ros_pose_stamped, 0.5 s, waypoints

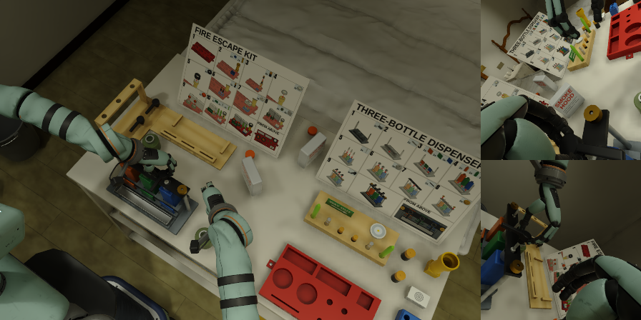R 491 -247 263, 14 16 -98, 63 75 21, 36, tips 13 15 105, 20 63 105, 5 63 105. L 505 -75 221, -3 -3 -100, -74 67 1, 18, tips 14 -23 104, 21 -54 105, 6 -52 105. Base. Camera 237 -497 1192, 38 25 -89, 54 -84 0
right_pose: {position: {x: 0.4912, y: -0.2471, z: 0.2631}, orientation: {x: 0.339, y: 0.935, z: 0.100, w: 0.037}}
right_gripper: {position: 0.0356}
right_thumb: {thumb_x: 0.0129, thumb_y: 0.0151, thumb_z: 0.1048}
right_index: {index_x: 0.0195, index_y: 0.0633, index_z: 0.1053}
right_middle: {middle_x: 0.0050, middle_y: 0.0632, middle_z: 0.1054}
left_pose: {position: {x: 0.5049, y: -0.0752, z: 0.2214}, orientation: {x: 0.408, y: -0.913, z: 0.006, w: 0.019}}
left_gripper: {position: 0.0178}
left_thumb: {thumb_x: 0.0137, thumb_y: -0.0226, thumb_z: 0.1043}
left_index: {index_x: 0.0208, index_y: -0.0537, index_z: 0.1053}
left_middle: {middle_x: 0.0056, middle_y: -0.0523, middle_z: 0.1054}
base: {forward: 0.0000, left: 0.0000, turn_left: 0.000}

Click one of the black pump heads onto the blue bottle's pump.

right_pose: {position: {x: 0.4915, y: -0.2473, z: 0.2627}, orientation: {x: 0.339, y: 0.935, z: 0.100, w: 0.036}}
right_gripper: {position: 0.0357}
right_thumb: {thumb_x: 0.0126, thumb_y: 0.0155, thumb_z: 0.1049}
right_index: {index_x: 0.0199, index_y: 0.0633, index_z: 0.1060}
left_pose: {position: {x: 0.5051, y: -0.0752, z: 0.2165}, orientation: {x: 0.408, y: -0.913, z: 0.005, w: 0.019}}
left_gripper: {position: 0.0030}
left_thumb: {thumb_x: 0.0167, thumb_y: -0.0507, thumb_z: 0.0931}
left_index: {index_x: 0.0175, index_y: -0.0367, index_z: 0.0986}
left_middle: {middle_x: 0.0047, middle_y: -0.0393, middle_z: 0.0992}
